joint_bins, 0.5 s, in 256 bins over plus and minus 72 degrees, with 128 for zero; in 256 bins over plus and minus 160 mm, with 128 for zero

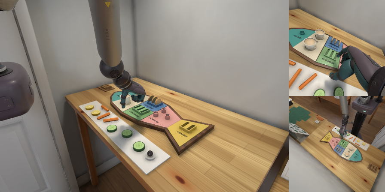R joints 36 59 31 121 -3 -26 -17, 487 34 103, 0 28 -96, 100 0 0, 43, tips 15 7 124, 15 86 125, 6 43 74, -10 40 66, -21 39 60. Torso joints 873. Base. Camera 138 -492 413, 57 71 -40, 77 -64 -2

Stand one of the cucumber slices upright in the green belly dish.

128 128 128 128 128 128 128 113 128 128 128 128 128 128 128 128 128 128 128 128 128 128 128 128 107 128 128
